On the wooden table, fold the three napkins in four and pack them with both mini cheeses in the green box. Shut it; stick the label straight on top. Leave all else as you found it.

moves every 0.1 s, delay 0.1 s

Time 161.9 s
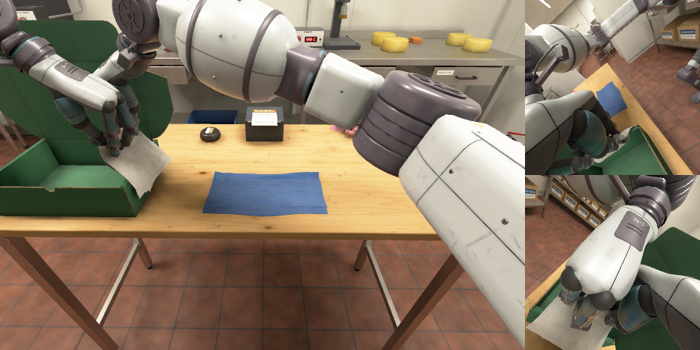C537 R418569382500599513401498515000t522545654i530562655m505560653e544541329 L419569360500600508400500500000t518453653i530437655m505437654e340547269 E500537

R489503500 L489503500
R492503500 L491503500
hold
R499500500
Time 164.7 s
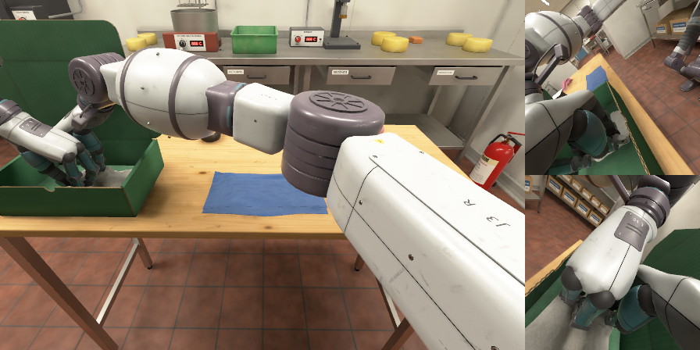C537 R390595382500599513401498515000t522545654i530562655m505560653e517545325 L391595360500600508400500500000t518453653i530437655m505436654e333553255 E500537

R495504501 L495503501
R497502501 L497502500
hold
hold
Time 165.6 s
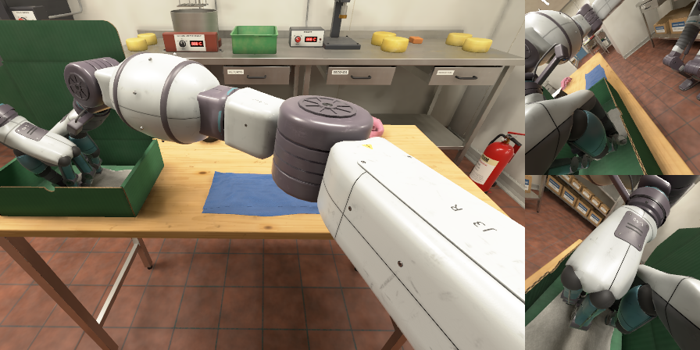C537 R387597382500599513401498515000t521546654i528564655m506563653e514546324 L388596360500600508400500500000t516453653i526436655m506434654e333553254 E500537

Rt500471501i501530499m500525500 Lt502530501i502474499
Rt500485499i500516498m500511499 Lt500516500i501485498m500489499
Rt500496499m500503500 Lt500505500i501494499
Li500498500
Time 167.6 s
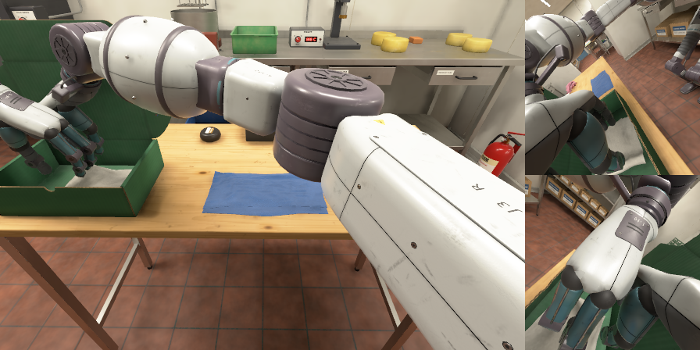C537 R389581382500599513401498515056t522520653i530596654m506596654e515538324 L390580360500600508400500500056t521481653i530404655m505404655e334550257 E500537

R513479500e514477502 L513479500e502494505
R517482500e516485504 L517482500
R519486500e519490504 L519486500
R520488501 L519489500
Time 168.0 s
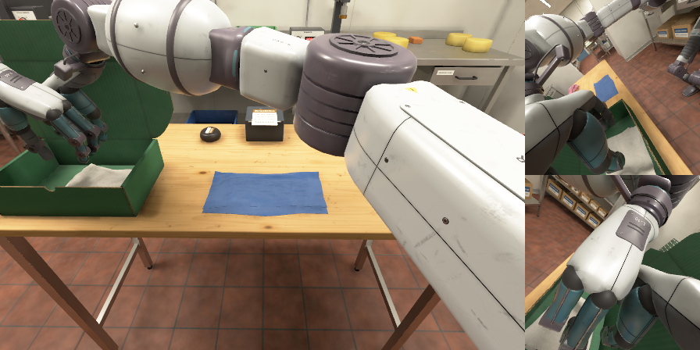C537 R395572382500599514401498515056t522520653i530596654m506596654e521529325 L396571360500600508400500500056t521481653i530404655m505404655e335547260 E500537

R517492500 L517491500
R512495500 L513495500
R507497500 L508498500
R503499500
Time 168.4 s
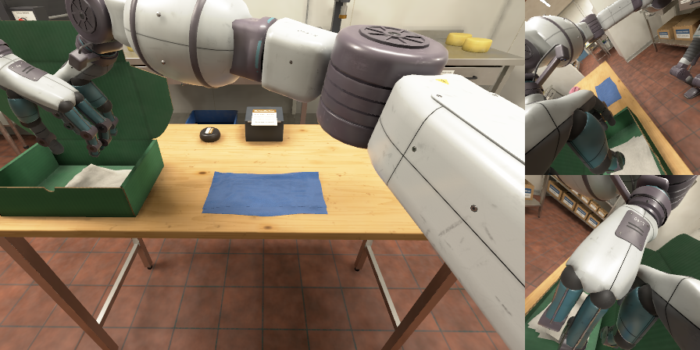C537 R402569382500599513401498515056t522520653i530596654m506596654e529527327 L403568360499600508400499500056t521481653i530404655m505404655e336547263 E500537

L500500500
hold
hold
R503501500 L504500500
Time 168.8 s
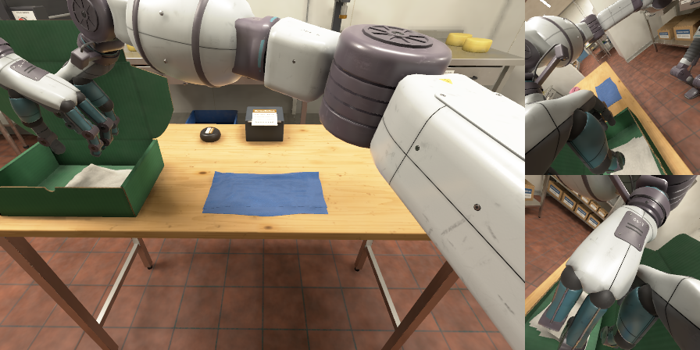C537 R402569382500599513401498515056t522520653i530596654m506596654e529527327 L403568360500600508400500500056t521481653i530404655m505404655e336547263 E500537

R507501500 L508500500
R511500500 L511500500
R513500500 L513500500
R515500500 L515500500
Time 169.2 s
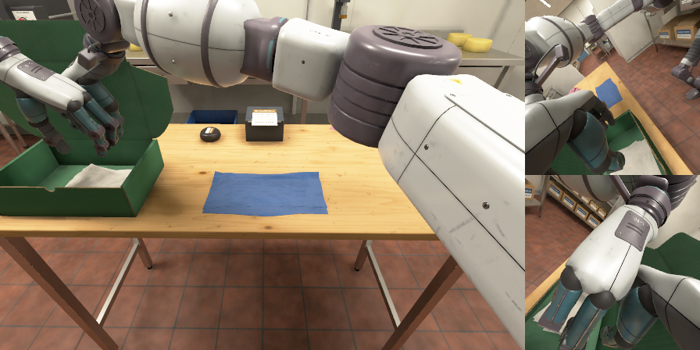C537 R405569382500599513401498515056t522520653i530596654m506596654e532527327 L406568360499600508400499500056t521481653i530404655m505404655e337547264 E500537

R517500500 L517500500
R520500500e520498502 L520500500
R522501499e523497501 L523501500e503499506
R525501500 L525501499
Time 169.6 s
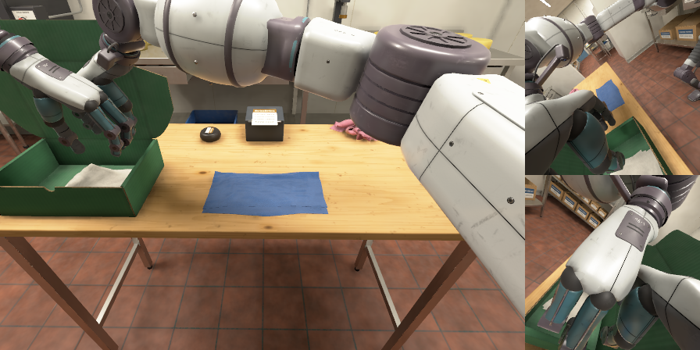C537 R413569382500599513401498515056t522520653i530596654m506596654e540527328 L414568360499600508400499500056t521481653i530404655m505404655e339547267 E500537

R528501500 L527501499
R530502500 L529502500
R531502500 L532502500
R533503500e531500498 L534502499e509501514
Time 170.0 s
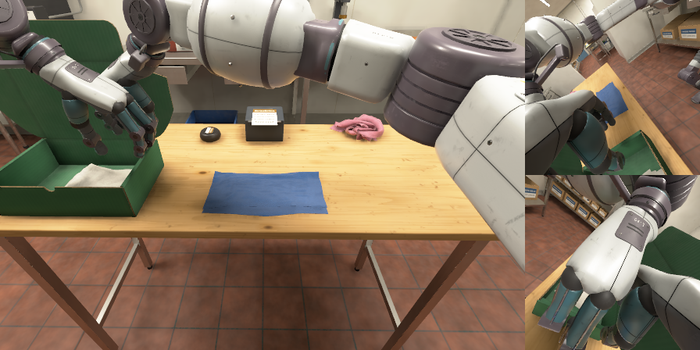C537 R425570382500599514401498515056t522520653i530596654m506596654e552528328 L426569360499600508400499500056t521481653i530404655m505404655e341548271 E500537

R535503499 L535503499e510500515
R537502499 L536503499e511500516
R537504499 L536503499e511502515
R536505501498499499500 L536504500500500499500e513502517
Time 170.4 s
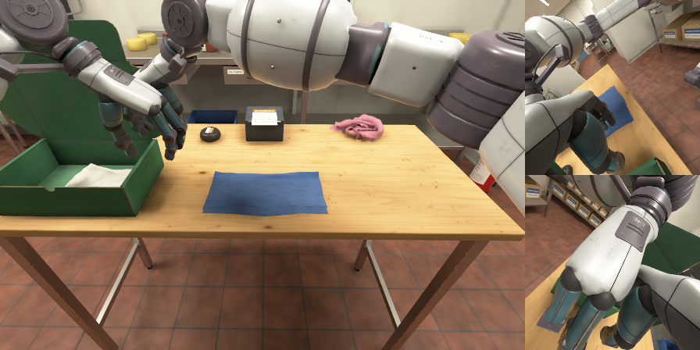C537 R440571382499599514401497515056t522520653i530596654m506596654e566529327 L441570359499600508400499500056t521481653i530404655m505404655e346548278 E500537

R536506500497498499500 L536506499499500499500e514502518
R536508500496497500500 L536508499498500499500
R537508500497497500500 L535509500
R537511499497496499500 L536511499499500500500
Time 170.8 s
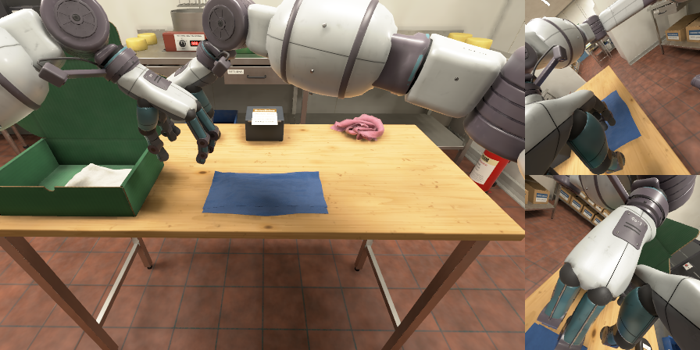C537 R456573381499600510401498512056t522520653i530596654m506596654e580532325 L457572359500600506400500500056t521481653i530404655m505404655e352549286 E500537

R537512499497496499500e524509493 L536513499498500500500
R536514500496497500500e524509492 L535514499
R535515500496497500500e524511491 L534515499498500500500
R534516500497497499500 L533516499
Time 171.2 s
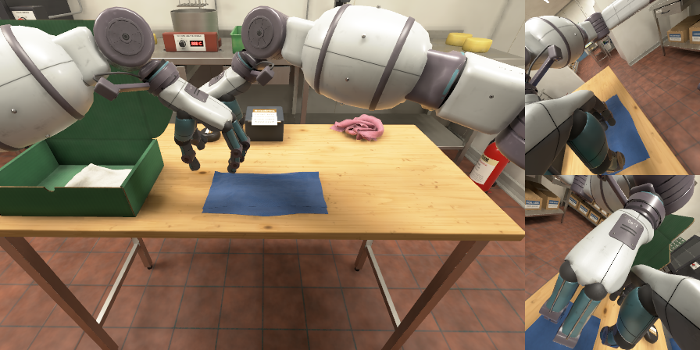C537 R472579381499600506400499507056t522520653i530596654m506596654e591537322 L472578359499600503400500500056t521481653i530404655m505404655e359552294 E500537

R533516500497497499500 L532516499499500499500e518506515
R530516500497497499500 L530516499499500499500e516504513
R528516500497497500500 L528516499
R526516500498498500500 L525515500499501500500
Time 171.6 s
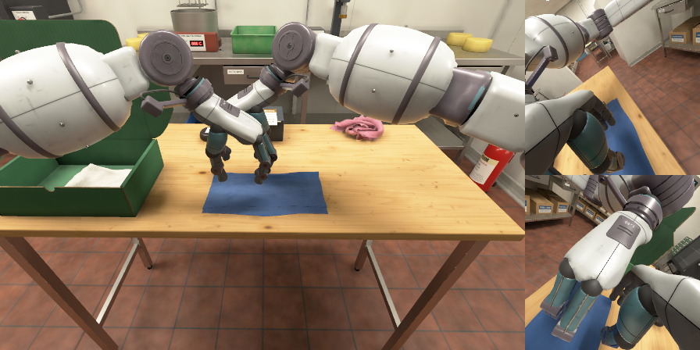C537 R485586380500600502400500502056t522520653i530596654m506596654e600543318 L485585358500600501400500500056t521481653i530404655m505404655e367554301 E500537

R524515500 L523515501
R521515500e513505493 L522515500
R518515500 L518516499
R512514500 L512515499
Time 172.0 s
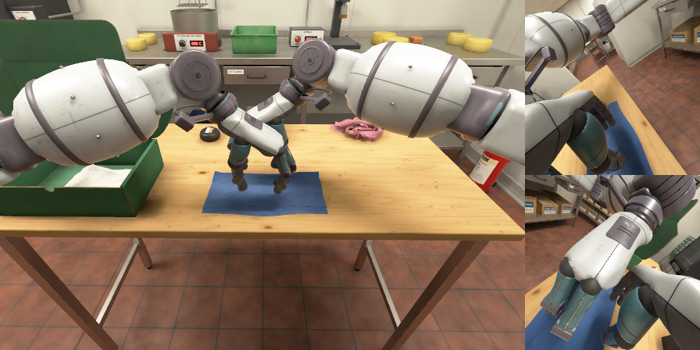C537 R495593380500600500400500500056t522520653i530596654m506596654e607547314 L495592358499600500400499501056t521481653i530404655m505404655e374557305 E500537

R506515500 L506514500
R502514500 L502513500
R500513500 L500513500
R500511500 L500511500
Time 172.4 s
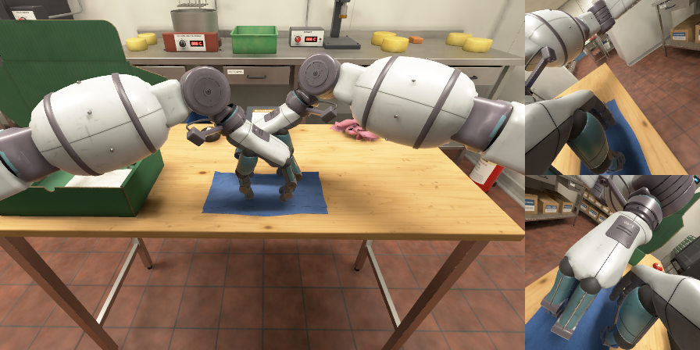C537 R498599380500600500400500500056t522520653i530596654m506596654e609551313 L498598358500600500400500500056t521481653i530404655m505404655e376560306 E500537

R500509500 L500509500
R500505500
L499503500t500499500
Le498498499
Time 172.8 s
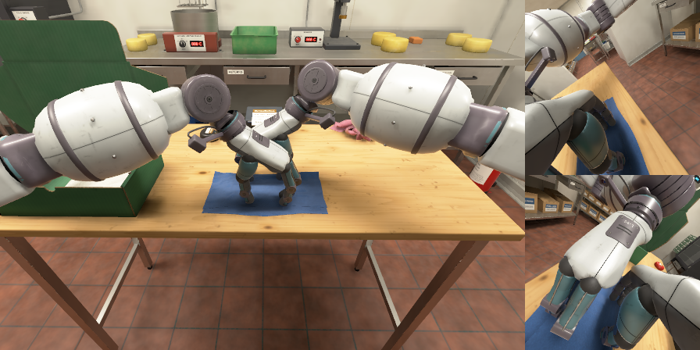C537 R498601381500600501400500500056t521520653i530596654m506596654e609552313 L498600358500600500400500500057t521481653i530404655m505404654e376562306 E500537

L500503500
Rt500499501 Lm501500500
Rt500501501i500499501m500498500 Lt500498500i500502500m501502500
R500503501t500505500i500496500m500495500 Lt500495500i500506500m500505500
Ri500495500m500495500
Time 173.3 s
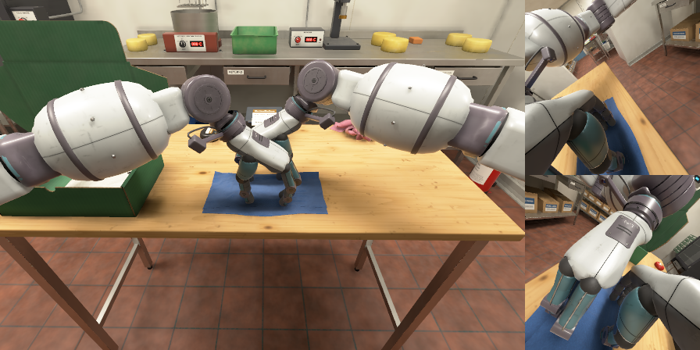C537 R498601381500600501400500500055t521520653i530596654m506596654e609552313 L498601358500600500400500500056t521480653i530404655m506404655e376562306 E500537

Rt500505500i500495500m500495500 Lt500495500i500506500m500505500
Rt500504500i500495500m500495500 Lt501496500i500506500m500505500
Rt500504500i500495500m500495500 Lt501496500i500506500m500505500
Rt500505500i500495500m500495500 Lt501496500i500506500m500505500
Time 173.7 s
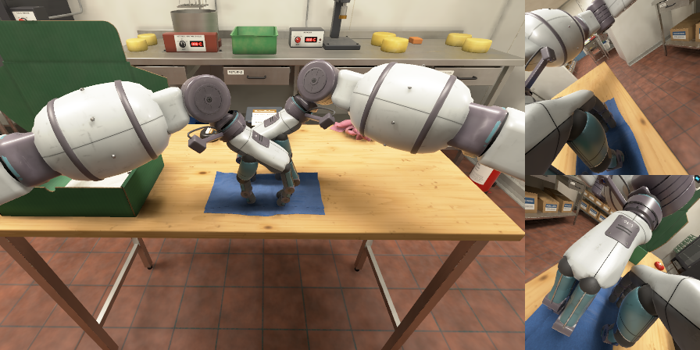C537 R498601381500600501400500500045t522524653i530590655m506589654e609552313 L498601358500600500400500500045t521476653i529411655m506411654e376562306 E500537

Rt500505500i500495500m500495500 Lt500495500i500506500m500505500
Rt500505500i500495500m500495500 Lt500495500i501506500m500505500
Rt500506500i500495500m500495500 Lt500495500i501507500m500505500
Rt500506500i500495500m500495500 Lt500495500i500507500m500505500
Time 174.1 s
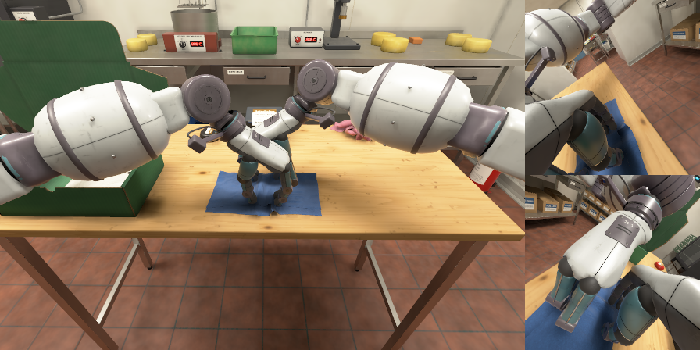C537 R498601381500600501400500500037t522527654i530585655m506583655e609552313 L498600358500600500400500500036t521473653i529417655m506416655e376562306 E500537

Rt500506500i500495500m500495500 Lt500494500i500507500m500505500
Rt500506500i500495500m500495500 Lt500494500i500507500m500505500
Rt500507500i500495500m500495500 Lt501494500i500507500m500505500
Rt499507499i500494500m500495500 Lt501494500i500507500m500505500
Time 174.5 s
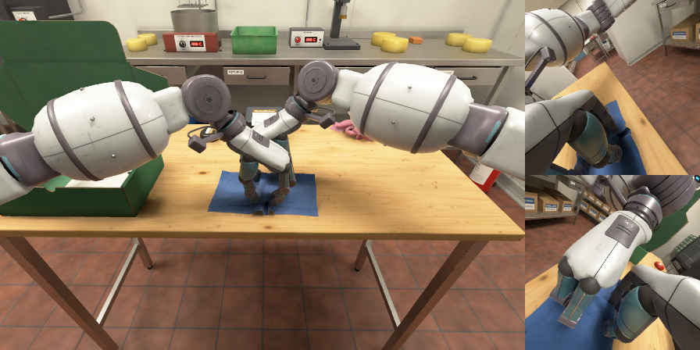C537 R498601381500600501400500500024t522533654i530578655m506576655e609552313 L498600358500600500400500500022t521467654i530425655m506423655e376562306 E500537

Rt499507499i500494500m500495500 Lt500494500i500507499m500505500
Rt499507500i500494500m500495500 Lt500494500i500508499m500505500
Rt500505500i500494500m500495500 Lt500493500i500507500m500505500
Rt500505500i500494500m500495500 Lt500493500i500506500m500505500
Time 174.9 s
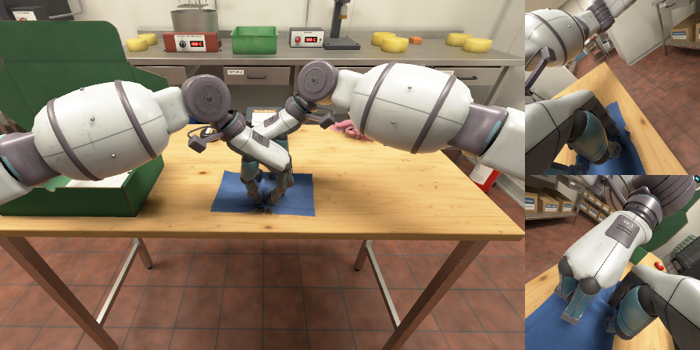C537 R498601381500600501400500500012t521539653i530572655m506571655e609552313 L498600358500600500400500500010t521462654i530433655m506429655e376562306 E500537

Rt500507500i500493500m500494500 Lt500493499i500505499m500506499
Rt500507499i500493499m500494499 Lt501492499m500506500
Rt500508500i500493499m500494500 Lt501497499m500505500
Rt500509498i500494498m500498499 Lt501496499m500500499
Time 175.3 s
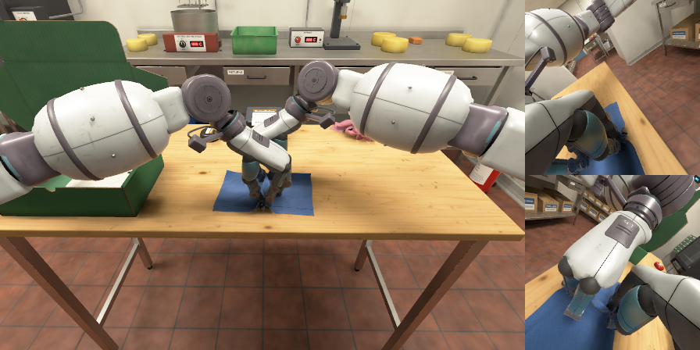C537 R498601381500600501400500500002t521543654i530566656m506565655e609552313 L498600358499600500400499500000t521458654i530438655m506435655e376561306 E500537

Rt502522493i499485495m501494497 Lt502483495i499509496m500504497
Rt504534486i498477490m501489494 Lt503471490i499517493m501507496
Rt504537484i498474488m501487494 Lt505463485i498522490m501510495
hold
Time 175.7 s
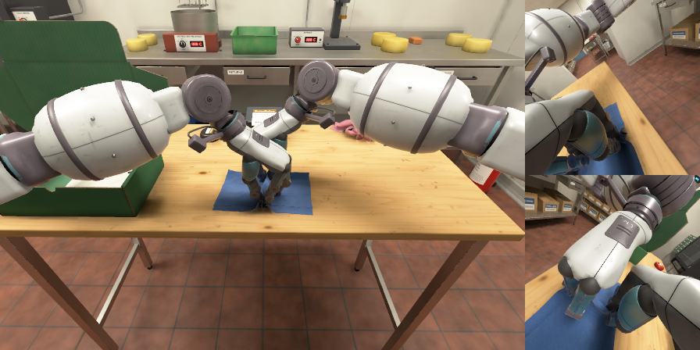C537 R498601381500600501400500500000t522545654i531563655m506563654e609552313 L498600358499600500400499500000t520457654i529439654m506438653e376561306 E500537

Rt504537484i497476489
hold
Li497521490
hold
hold
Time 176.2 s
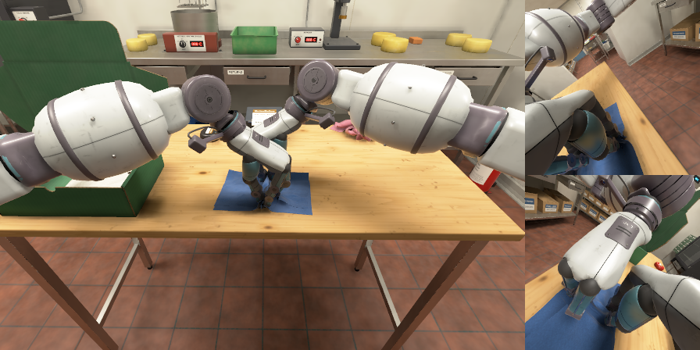C537 R498601381500600500400500500000t521545654i530563655m505561654e609552313 L498601359500600501400500500000t518455653i530440654m506438653e376562306 E500537

hold
hold
Lm501508496
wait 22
Lt508466486
hold
hold
hold
hold
hold
hold
hold
hold
hold
hold
hold
hold
hold
hold
hold
hold
hold
R501502501 L500500500
R501498501 L500497500
R501494501e500493501 L500493500
R500489501 L501488500m500509495
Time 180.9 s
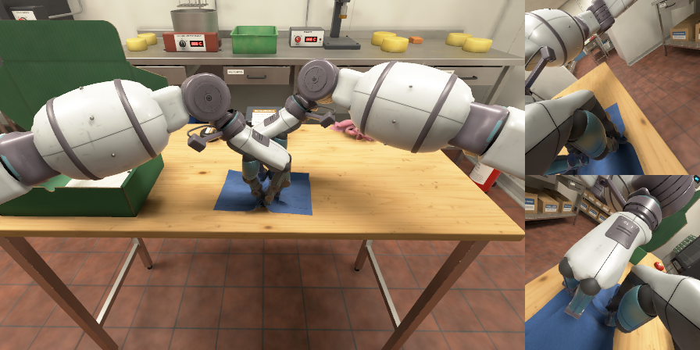C537 R498600380500600500400500500000t521545654i530562655m505561654e609552312 L498600358500600500400500501000t517454653i530440654m507438654e376561306 E500537

R500484500 L501484500
R499480500 L500481500
R499479500 L500480500
R499480500 L500479500e500488502
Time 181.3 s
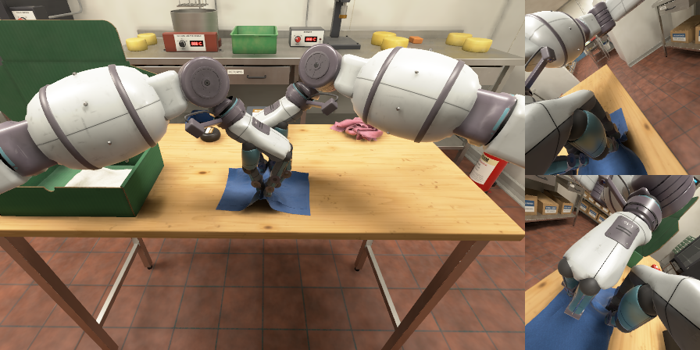C537 R498593381500600501400500500000t521546654i530562655m505559654e609549313 L498592358500600500400500501000t517454653i530440654m506438654e376559307 E500537

R499479501 L500479501e500487502
R499478501 L500479501e501488502
R498479501 L500479501
R498480501 L499479501
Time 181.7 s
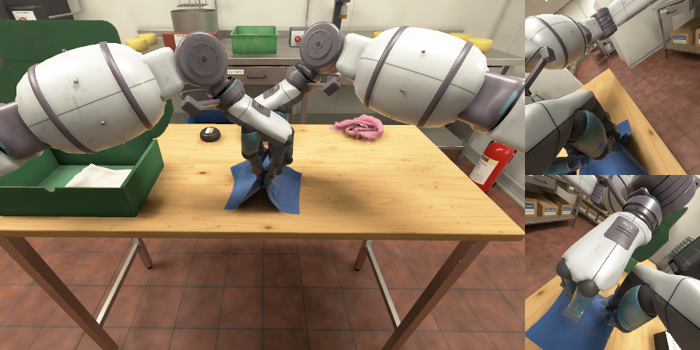C537 R497584381500600501400500500000t521546654i530562655m505559654e608545314 L498584359500600500400500501000t517454653i530440654m506438654e377554308 E500537

R498479501e497487502 L499480501
R498479501 L498479501
R498479501 L498478502
R497479501 L498479502
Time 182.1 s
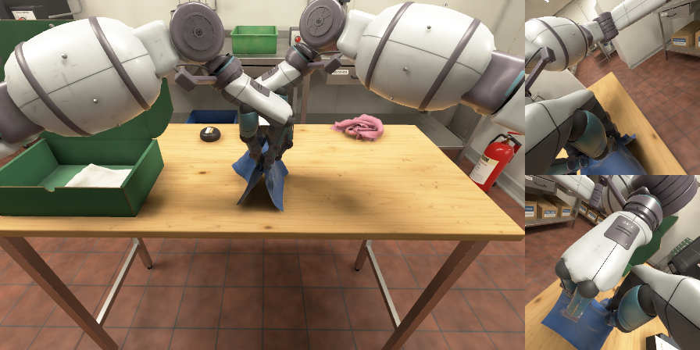C537 R496574381500600500400500500000t521546654i530562655m505559654e606539315 L497573359500600500400500500000t517454653i530440654m506438654e378549309 E500537

R497480502 L498480501e502488502
R497481502 L498481501e502488502
R497483502 L498483502e501490501
R497486501 L499487501
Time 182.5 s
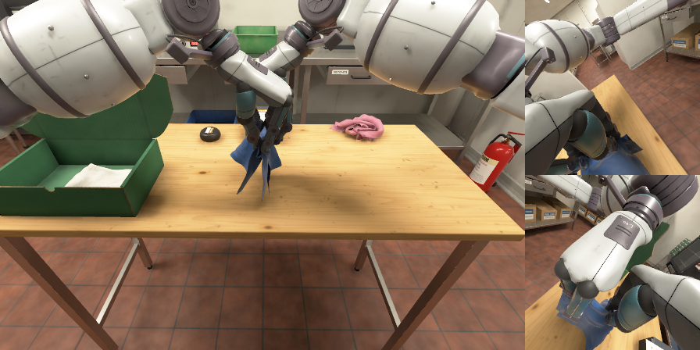C537 R495566382500600500400500500000t521546654i530562655m505559654e604535316 L496565360500600500400500500000t517454653i530440654m506438654e379544310 E500537

R498490501 L499489501
R500494501 L499493501
R500497501
hold
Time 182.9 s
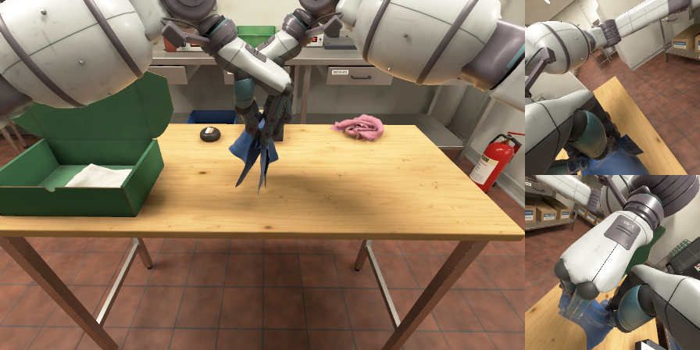C537 R494563383500600500400500500000t521546654i530562655m505559654e603534316 L496562360500600500400500500000t517454653i530440654m506438654e379543310 E500537

hold
hold
hold
R498500500 L498500500
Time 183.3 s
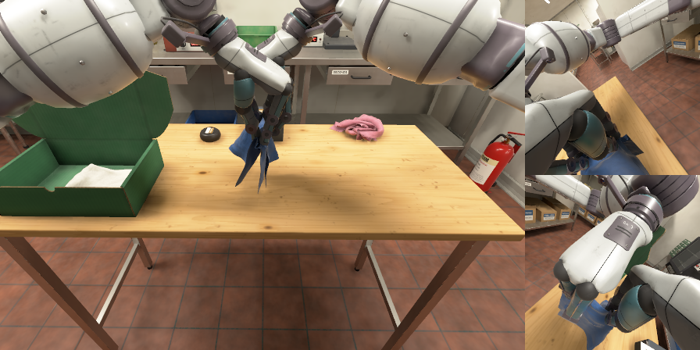C537 R494563383500600500400500500000t521546654i530562655m505559654e603534316 L496562360500600500400500501000t517454653i530440654m506438654e379543310 E500537

R495500500 L495500500
R492500500501501500500 L492500501
R491500501e497495501 L490500501
R489500501501501500500 L489500501501499500500
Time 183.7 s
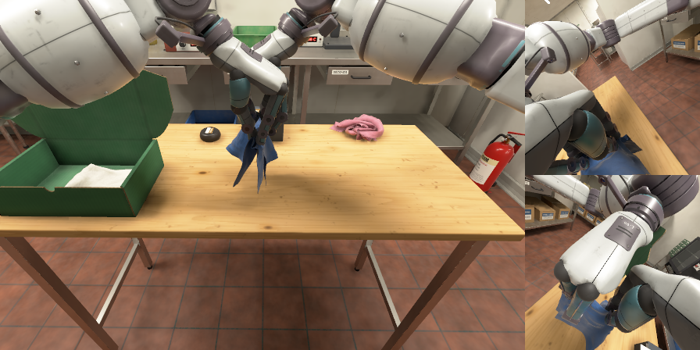C537 R492563383500600501400500501000t521546654i530562655m505559654e602533317 L494562361500600500400500501000t517454653i530440654m506438654e378543309 E500537

R487500501502501500500 L487500501
R485500500502502500500 L485500501501500500500
R484500501502502500500 L483500501e489499492
R482500501502502500500 L481500501501500500500e485498489
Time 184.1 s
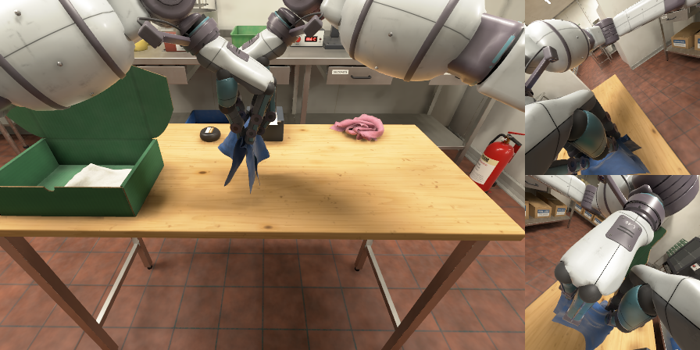C537 R486562383500600503400500503000t521546654i530562655m505559654e599532318 L488562361500600502400500500000t517454653i530440654m506438654e374544307 E500537

R480501501503502501500 L480500502502500500500
R478501500503503501500 L477501502
R477500501503503500500 L476500501501500500500
R475500500503503500500e486493505 L475500501502500500500
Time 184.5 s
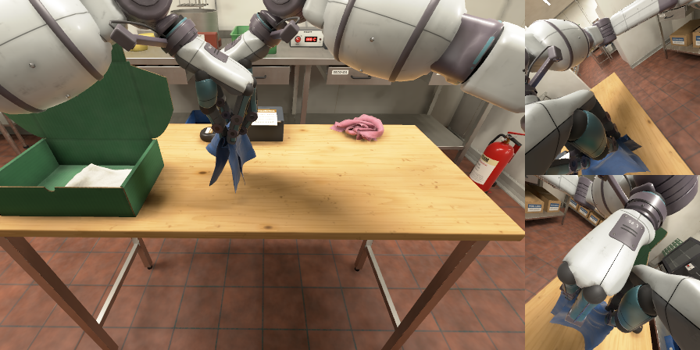C537 R476563384500600508400499507000t521546654i530562655m505559654e593530320 L477562362500600504400500500000t517454653i530440654m506438654e366544301 E500537

R474501500504503500500e487493504 L473500501502500500500
R474500500504503501500e485493505 L472501501502500500500
R473501500503503501500 L473501500
R473501500503502500500 L473501500501500501500
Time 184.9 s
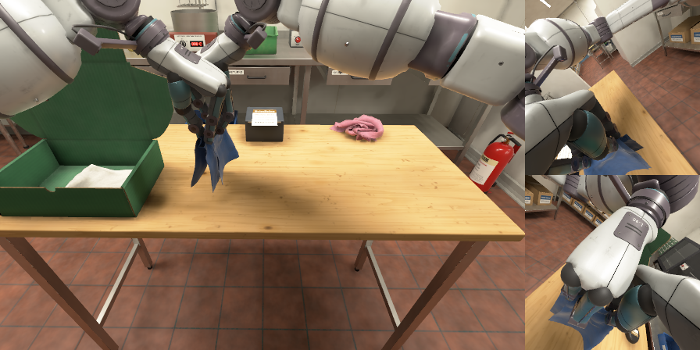C537 R465563384500599512401498512000t521546654i530562655m505559654e587528323 L466563362500600507400500500000t517454653i530440654m506438654e360546295 E500537

R473501500502501500500 L473500501
R473501500 L473501501
R473501500e478497506 L473501500500500500500e486499485
R472501500e477495505 L473501500e486498485
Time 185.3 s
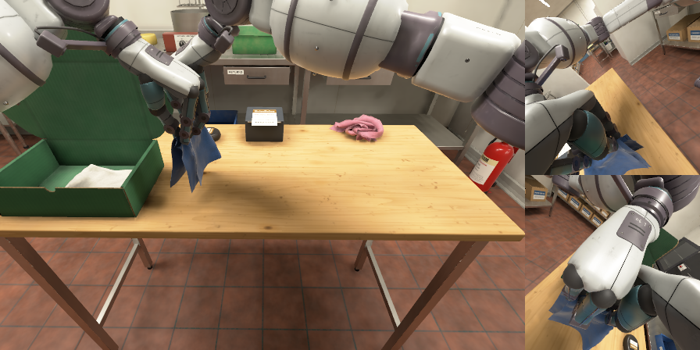C537 R453564384500599514401498513000t521546654i530562655m505559654e577527325 L454563362500600508400500500000t517454653i530440654m506438654e354546288 E500537

R473501500 L472501500
R473501500 L473502500
R473501500 L473502500
R473502500 L473502501
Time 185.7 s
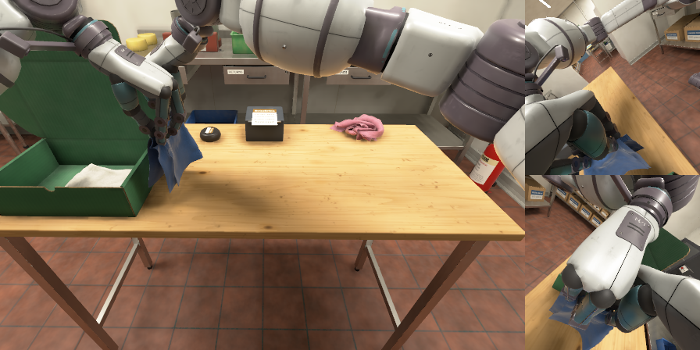C537 R441564384500599514401498513000t521546654i530562655m505559654e567526327 L442563362500600508400500500000t517454653i530440654m506438654e349546282 E500537

R473503500e478497502 L473502501
R473504500 L473503500e489499485
R473504500 L472505499e490498486
R472506499 L472506500e490501485
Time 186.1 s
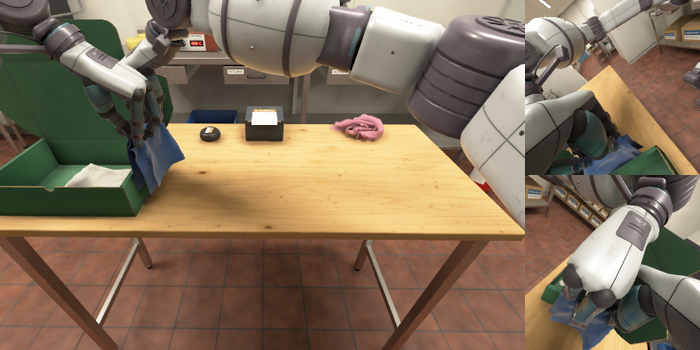C537 R431565384500599514401498513000t521546654i530562655m505559654e559525328 L432564362500600508400500500000t517454653i530440654m506438654e346547278 E500537

R473508500 L473508501e491502486
R473509500 L474509501
R475510500 L474510500
R476510500 L476510500
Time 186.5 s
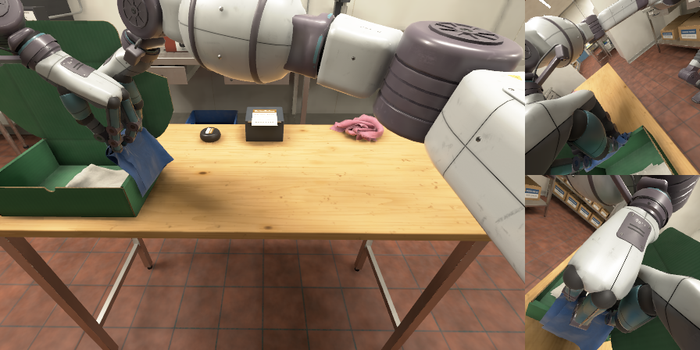C537 R419569384500599514401498513000t521546654i530562655m505559654e548527328 L420568362500600508400500500000t517454653i530440654m506438654e342547272 E500537

R477511500 L477511500
R479514500 L479514500
R481517501 L481517500
R482520500 L482520501
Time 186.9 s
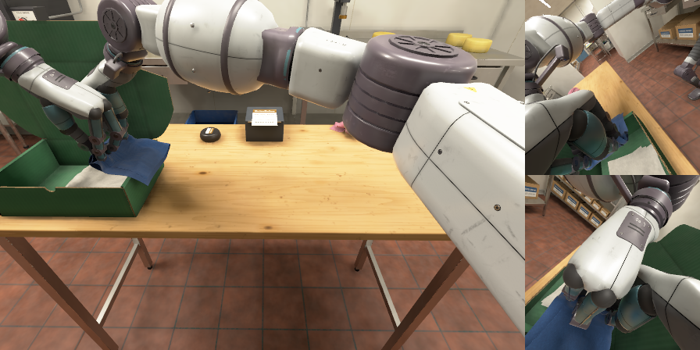C537 R409575384500599514401498513000t521546654i530562655m505559654e536531328 L410575362500600508400500500000t517454653i530440654m506438654e338550266 E500537

R483522500e484507499 L483521501
R484522500 L484521500e495503490
R485519501 L484520499e495501490
R485517500 L484517500
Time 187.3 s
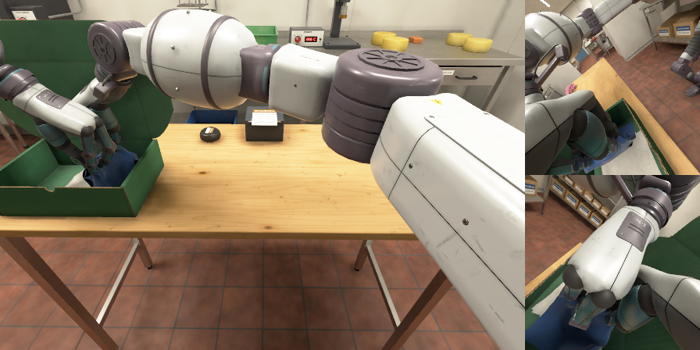C537 R402584384500599514401498513000t521546654i530562655m505559654e529535327 L403583362500600508400500500000t517454653i530440654m506438654e336551262 E500537

R485515500 L486516500
R486514499 L487514500
R488512500 L487512500
R488510500 L488509500
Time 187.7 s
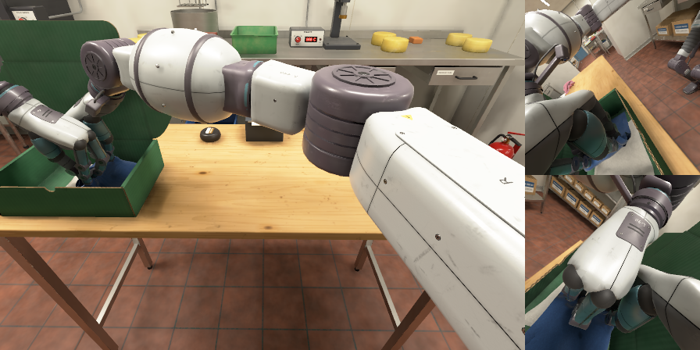C537 R397590384500599514401498513000t521546654i530562655m505559654e524538326 L398589362500600508400500500000t517454653i530440654m506438654e336553260 E500537

R490509500 L490508500
R491508500 L491508500
R493506500 L492507500
R494505500 L494505500
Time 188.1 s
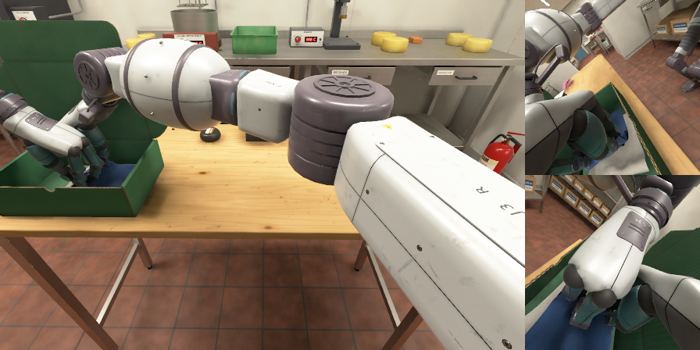C537 R392593384500599514401498513000t521546654i530562655m505559654e519540325 L393593362500600508400500500000t517454653i530440654m506438654e335554258 E500537

R495504500 L496503500
L498502500
L499501500
hold
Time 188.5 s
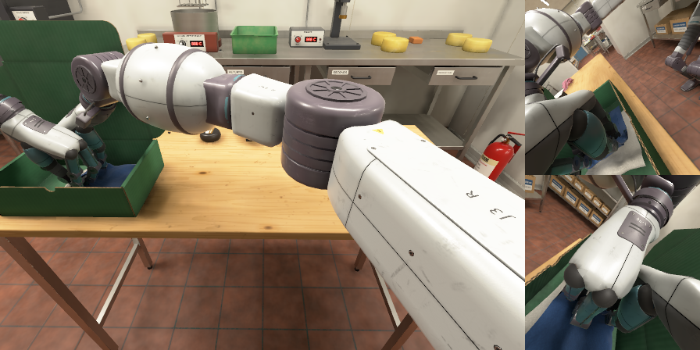C537 R391595384500599514401498513000t521546654i530562655m505559654e517541325 L392594362500600508400500500000t517454653i530440654m506438654e335554258 E500537

hold
Rt503531487i499481492m501495497 Lt507471488i498516492m500505496
Rt501509495i500504500m500512500 Lt505492496i499496500m499489500
Rt500483499i501525501m500530503 Lt504517500i499476502m500475502
Rt501473500i502531501m500533502 Lt503527501i498467502m500471502
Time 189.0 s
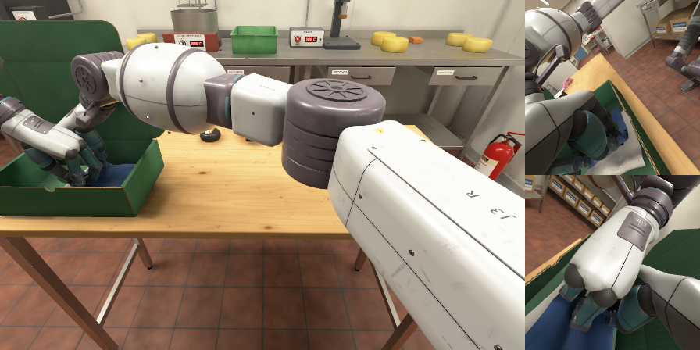C537 R391595384500599514401498513000t520547653i529564655m505565653e517541325 L391594362500600508400500500000t518452652i532437654m506432653e335554258 E500537

Rt501470501i501528499m501524500 Lt503531501i498468499
Rt500484500i500516498m501512499 Lt500516500i499482498m500488499
Rt500495499 Lt500505500i500494499
Ri500502499m500502500
